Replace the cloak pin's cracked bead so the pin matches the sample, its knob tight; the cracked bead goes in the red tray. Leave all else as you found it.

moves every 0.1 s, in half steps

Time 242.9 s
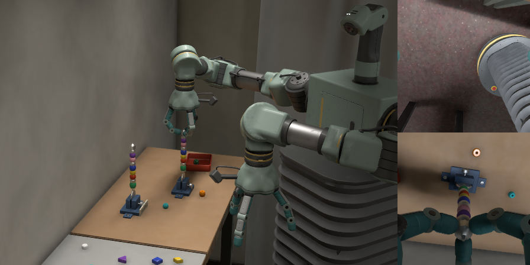C519 R488665700500600500440500420013t500485632i513508632m487507632e517630759 L531663551500600500449500586142t500582647i571459647m429459647e594608519

hold
hold
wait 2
Rt500501499i498499499m502499499
R504498498500490500500t500499500i499500500m501500500
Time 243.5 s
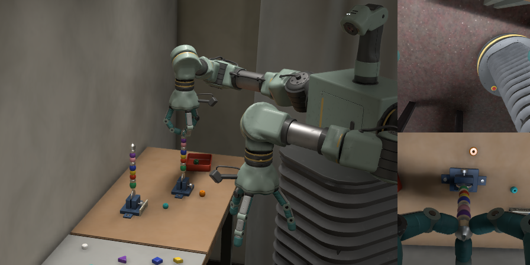C519 R488665700500600500435500424013t500485632i513508632m487507632e517631759 L531663551500600500449500586142t500582647i571459647m429459647e594608519

R504498498500454500500t500498500i501501500m499501500
R504498500500414500500t500497500i503501500m497501500
R503498501500380500500t500496500i504502500m496502500
R503496501500364500500t500497500
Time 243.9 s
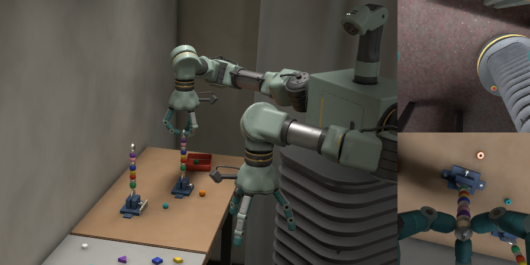C519 R488665700500600500465500406019t500482632i515509632m485508632e517630759 L531663551500600500449500586142t500582647i571459647m429459647e594608519

R502496499500356500500
R504496500500354500500m499501500
R504498500501352502500
R504498500501352502500
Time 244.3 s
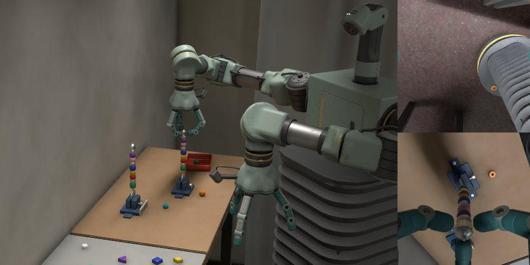C519 R488665700500600500540500409023t500480632i517510632m483510632e517628760 L531663551500600500449500586142t500582647i571459647m429459647e594608519

R504498500500352500500
R502496499500354500500
R502496499500354500500
R502496499500354500500
